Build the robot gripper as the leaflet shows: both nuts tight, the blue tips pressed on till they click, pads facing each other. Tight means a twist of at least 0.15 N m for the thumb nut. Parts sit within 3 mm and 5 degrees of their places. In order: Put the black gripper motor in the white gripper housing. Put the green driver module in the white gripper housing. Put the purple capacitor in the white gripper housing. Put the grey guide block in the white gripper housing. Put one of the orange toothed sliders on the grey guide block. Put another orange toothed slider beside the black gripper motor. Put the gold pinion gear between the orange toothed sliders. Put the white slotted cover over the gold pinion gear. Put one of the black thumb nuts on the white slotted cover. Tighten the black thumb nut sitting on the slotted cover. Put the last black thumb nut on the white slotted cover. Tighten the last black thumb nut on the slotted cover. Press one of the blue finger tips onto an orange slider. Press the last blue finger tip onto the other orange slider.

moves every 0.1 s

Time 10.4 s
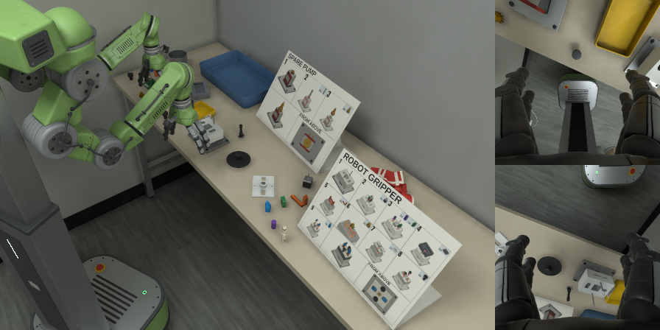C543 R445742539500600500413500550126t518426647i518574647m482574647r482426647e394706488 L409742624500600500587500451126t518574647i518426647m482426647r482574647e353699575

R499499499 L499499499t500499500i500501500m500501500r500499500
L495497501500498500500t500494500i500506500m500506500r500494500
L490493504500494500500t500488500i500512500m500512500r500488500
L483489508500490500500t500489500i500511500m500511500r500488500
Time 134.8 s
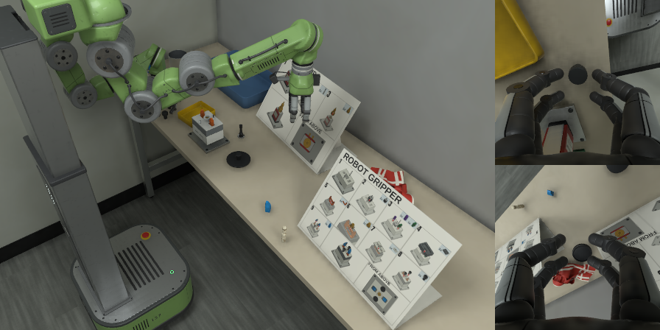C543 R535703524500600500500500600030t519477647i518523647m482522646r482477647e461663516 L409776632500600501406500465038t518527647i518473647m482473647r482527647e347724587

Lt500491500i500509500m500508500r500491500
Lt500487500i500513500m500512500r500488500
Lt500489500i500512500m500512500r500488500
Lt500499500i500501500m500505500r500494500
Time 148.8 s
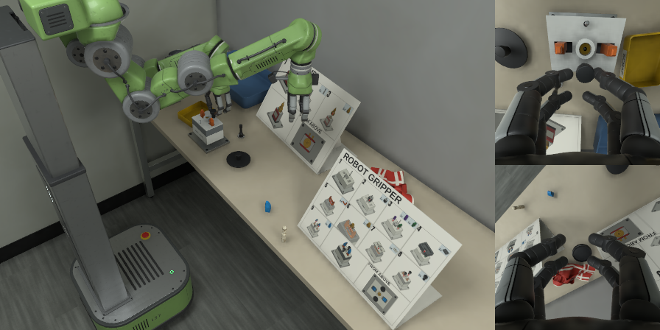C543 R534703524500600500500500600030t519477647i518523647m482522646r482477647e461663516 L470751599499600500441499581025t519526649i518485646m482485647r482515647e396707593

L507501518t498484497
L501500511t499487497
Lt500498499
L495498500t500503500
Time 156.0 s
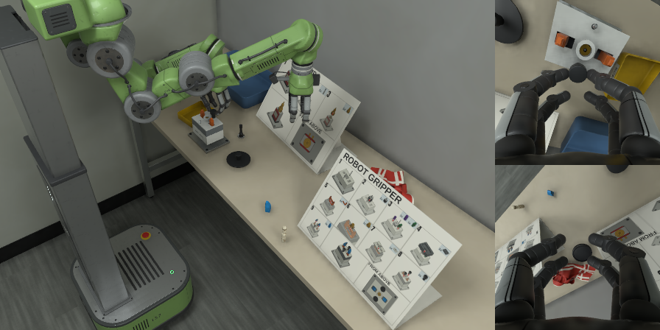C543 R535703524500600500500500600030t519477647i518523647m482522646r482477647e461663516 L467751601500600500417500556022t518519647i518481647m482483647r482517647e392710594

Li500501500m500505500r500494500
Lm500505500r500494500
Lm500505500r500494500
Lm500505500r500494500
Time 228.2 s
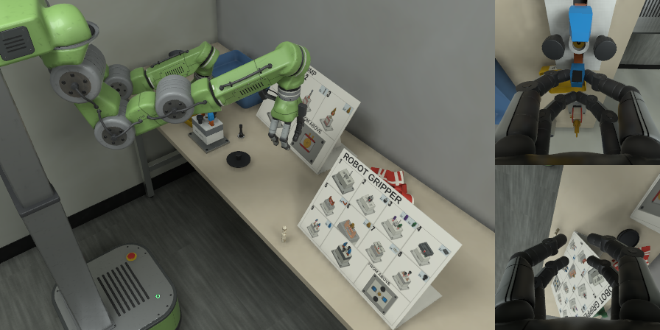C543 R524703494500600500555500583027t519479646i518521647m482522647r482479647e451663486 L451748602483595525418500442011t518513644i518486645m482494646r482503646e388704571

L498501500
L498497500
L498496500
L498495500
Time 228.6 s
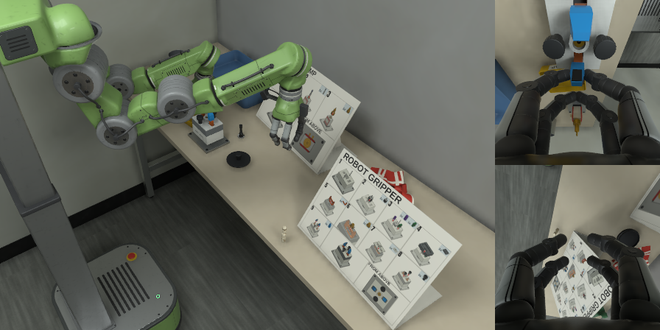C543 R525704494500600500556500583027t519479646i518521647m482522647r482479647e451663486 L451747602481595525418499442011t519513645i518486645m482494646r482503646e388703571

hold
hold
L498496500500500499500
hold
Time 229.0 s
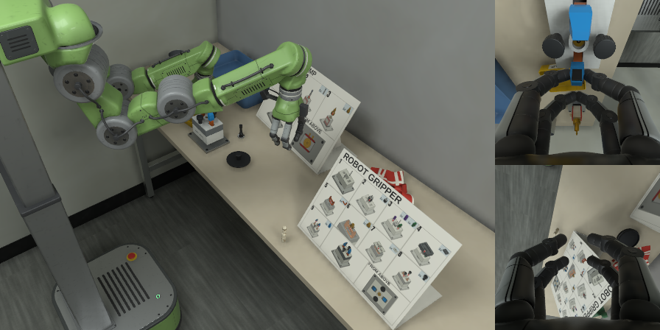C543 R524704494500600500556500583027t519479646i518521647m482522647r482479647e450663486 L451747602481595525418499442011t519513645i518486645m482494646r482503646e388704570

L498496500
Lt499479489i500533482m500533479r500467477
Lt500492497i500512495m500512494r500488494
Lt500501500i500499500m500499500r500501500
Lt500501500
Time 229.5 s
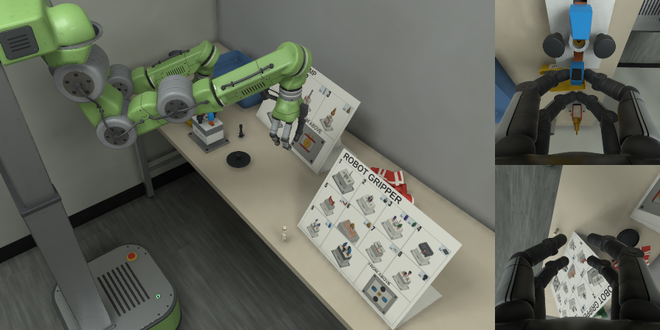C543 R524704494500600500556500583027t519479646i518521647m482522647r482479647e450663486 L451747602482595526419500442014t519514645i518484646m482493646r482504647e388703570

Lt500502499i500499499m500499499r500501499
Li500499499m500499499r500501499
Lt500506500i500495500m500494500r500506500
Lt500508501i500494500m500488500r500513500
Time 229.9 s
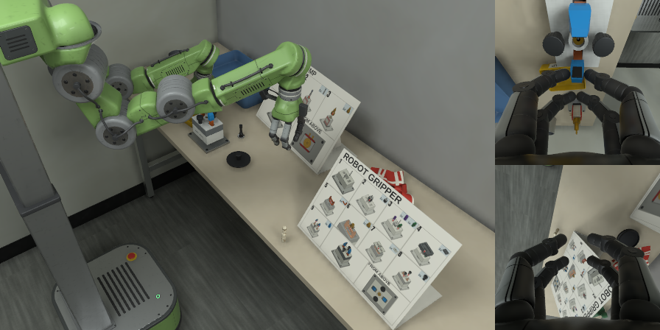C543 R524704494500600500555500583027t519479646i518521647m482522647r482479647e450663486 L451746602482595525419500442020t519517645i518481646m482490646r482507646e388703571

Li500495501m500489501r500514501
Lt500502502i500499501
L498498500t499499501
L498493500
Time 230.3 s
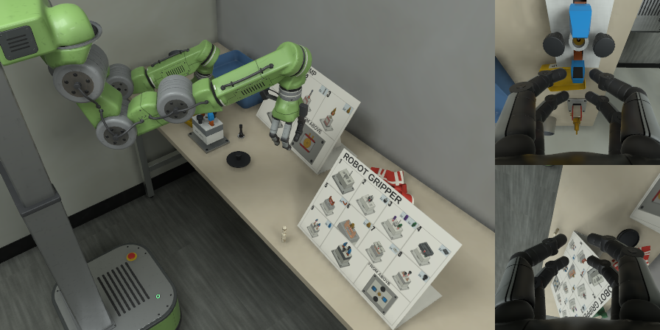C543 R524704494500600500556500583027t519479646i518521647m482522647r482479647e450663486 L451746602482595525419500442029t519523647i518477647m482480646r482520647e388703571

L498486499t500502500i500498500m500496500r500505500
L500476494t500508500i500492500m500490500r500510500
L503468487t500514500i500486500m500485500r500514500
L505467477t500513500i500487500m500486500r500513500
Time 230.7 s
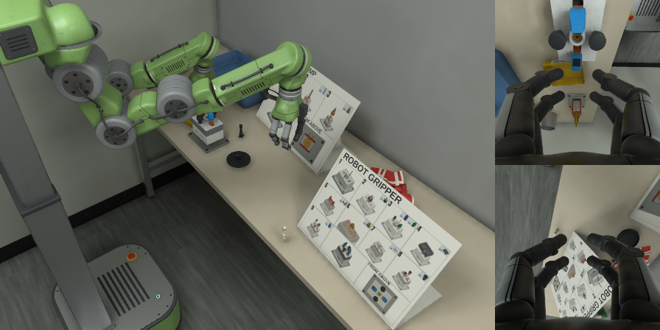C543 R524704494500600500556500583027t519479646i518521647m482522647r482479647e450663486 L452737600482595525418500442043t518530647i518471647m482471647r482529647e389697570

L507469469
L508471467m500496500
L507474469
L505481477
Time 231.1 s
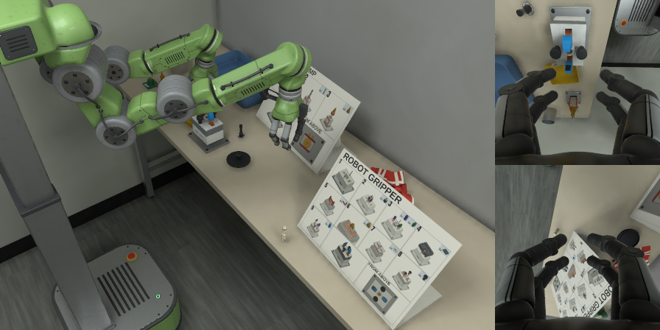C543 R524704494500600500556500583027t519479646i518521647m482522647r482479647e450663486 L455724586482595526418500442059t518538647i518463647m482462647r482537647e391682564

L503488487
L500494495
hold
L498499500
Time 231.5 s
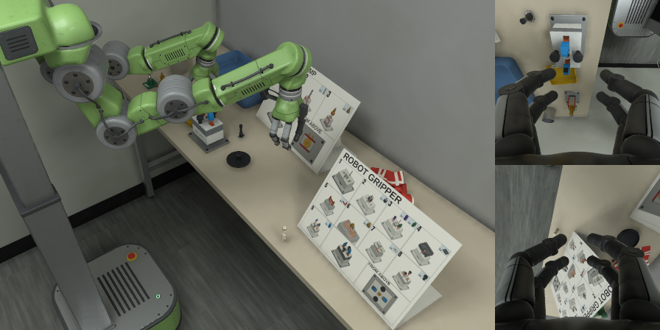C543 R524704494500600500555500583027t519479646i518521647m482522647r482479647e450663486 L456721582482595525419500442059t518538647i518463647m482462647r482537647e392678563

hold
hold
hold
hold
